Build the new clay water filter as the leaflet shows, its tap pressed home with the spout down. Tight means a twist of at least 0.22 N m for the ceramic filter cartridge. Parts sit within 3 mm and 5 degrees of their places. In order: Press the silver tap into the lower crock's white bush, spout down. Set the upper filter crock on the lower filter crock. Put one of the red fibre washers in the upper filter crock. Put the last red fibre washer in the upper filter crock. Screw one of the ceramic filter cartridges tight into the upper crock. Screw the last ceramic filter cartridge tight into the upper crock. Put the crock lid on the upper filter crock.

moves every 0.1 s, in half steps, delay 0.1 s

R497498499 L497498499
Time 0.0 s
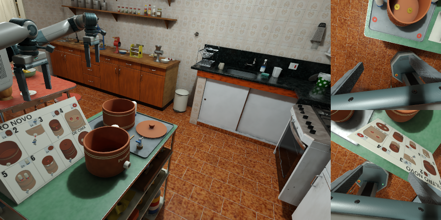C527 R366590437500600500495500400128e340543359 L385582552500600500495500400128e332528618

B502501503
B506504509
B511509518
B517514528
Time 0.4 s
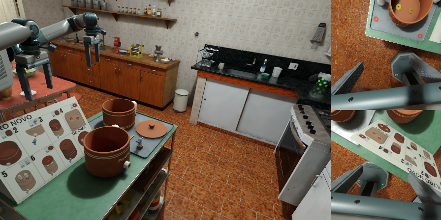C527 R368590440500600500497500400128e343543360 L385582555500600500497500400128e331528619

B523519537
B528523546
B532527553
B535530560
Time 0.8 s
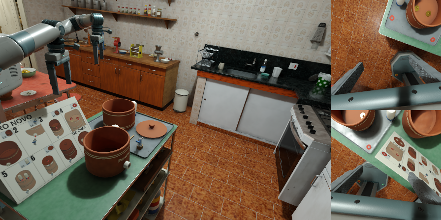C527 R384591463500600500509500400128e365543379 L386582580500600500509500400128e326528635

B538533566
B541536572
B544539576
B546541579
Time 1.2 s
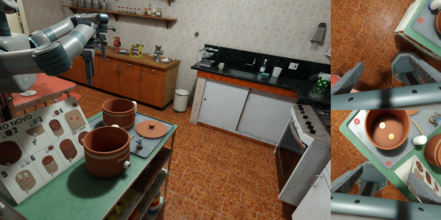C527 R402590506500600500529500404128e400543418 L381582621500600500529500404128e312528662

B547542581
B547542582
B547541582
B546541581
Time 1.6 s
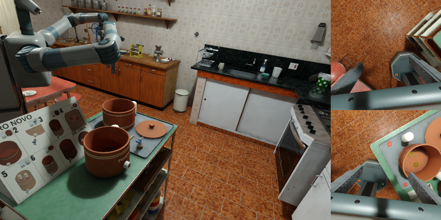C527 R413591562499600500551500414128e431543475 L365583669500600500551500414128e287528691

B545540578
B543538574
B541535570
B538532565
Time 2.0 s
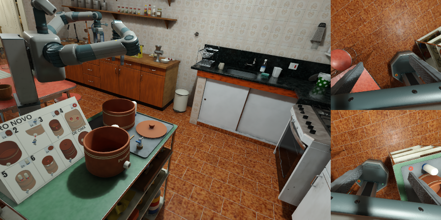C527 R409590616500600499570500428128e448543536 L338583708500600500570500428128e257528712

B534529558
B529525550
B525521542
B520516534
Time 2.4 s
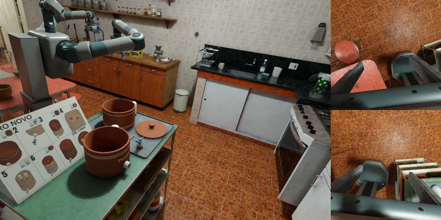C527 R399590653500600499581500441128e451543584 L314583732500600499581500441128e232528723

B515512525
B509507516
B504503507
B502500500
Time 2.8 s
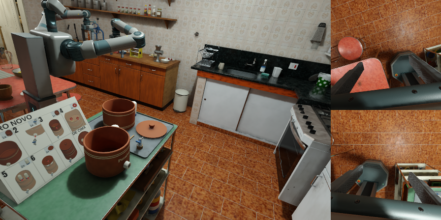C527 R393590668500600499584500446128e449543605 L303583741500600500584500446128e220528727

B504500496
B507501494
B510502491
B513502489
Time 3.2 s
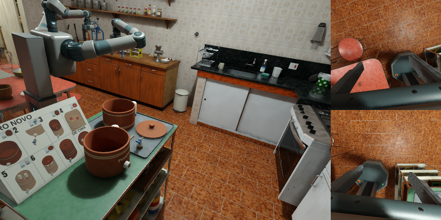C527 R396590667500600500584500445128e450543606 L306582741500600500584500445128e222528729

B516502487
B519503485
B521503482
B523503480
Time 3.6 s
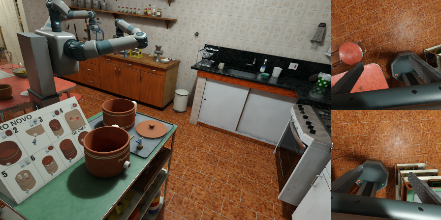C527 R402590670500600500581500442128e453543606 L315582748500600500581500442128e230528738

B526503477
B529504475
B532504473
B534504472
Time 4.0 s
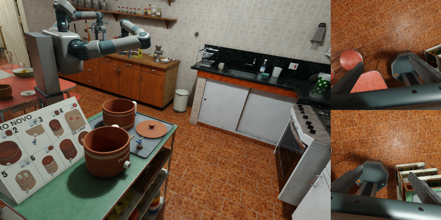C527 R413590672500600500577500436128e459543605 L332582756500600500577500436128e246528751

B536504469
B538505467
B541505465
B543505464
